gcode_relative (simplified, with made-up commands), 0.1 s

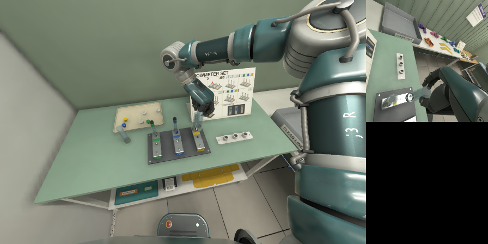R 496 -70 1119, 0 -1 -100, -45 -89 0, 25, tips 15 25 125, 24 64 125, 6 65 125, -10 43 56, -22 42 51. Base. Camera 132 -1 1476, 64 1 -77, 2 -100 0

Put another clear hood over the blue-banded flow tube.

G91 G1 X6.6 Y18.3 Z11.2 A0.0 B0.0 C6.0 S10.3
